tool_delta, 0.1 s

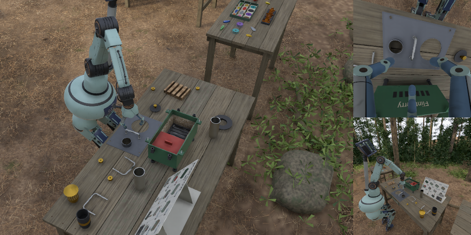R -185 1413 1340, 7 99 15, 71 -15 69, 85, tips 0 -50 146, 43 25 146, -44 25 147. Base. Camera 1575, 3 71 70, 100 -5 0

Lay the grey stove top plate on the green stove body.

R514500522499500471501t500500500i501500500m500500500
